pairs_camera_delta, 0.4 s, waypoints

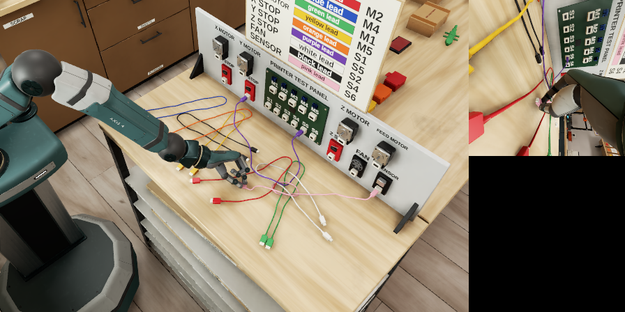R 19 76 1201, 48 81 35, 79 -57 24, 0, tips 13 41 123, 16 57 126, 7 43 72. Base. Camera 1009, -1 -62 -78

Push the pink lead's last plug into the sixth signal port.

position x=-2 y=+5 z=+3 rotation rx=+0.1 ry=-0.4 rz=+0.4 grip=+1 thumb thumb_x=+2 thumb_y=-5 thumb_z=+1 index index_x=+0 index_y=+1 index_z=-1 middle middle_x=+0 middle_y=+0 middle_z=+1 | base forward=+0 left=+0 turn_left=+0.0
